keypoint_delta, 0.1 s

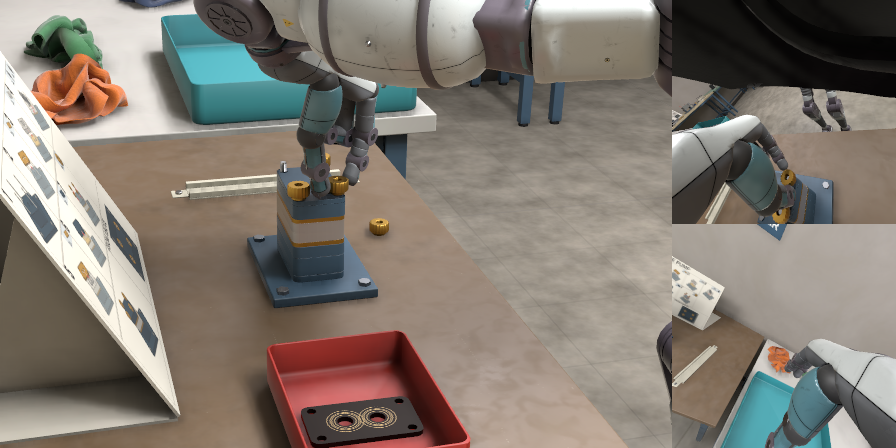R 57 141 1795, 0 100 0, -99 0 -13, 119, tips 21 -14 152, 30 130 154, 6 130 155. L 5 451 1160, 0 100 0, -63 0 -78, 14, tips 21 -33 153, 24 -80 154, 9 -55 80. Camera 585, 0 40 92, 100 -1 0

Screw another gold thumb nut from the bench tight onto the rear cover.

R501500499 L500500498513500499489500502t500499500i500500500m500500500
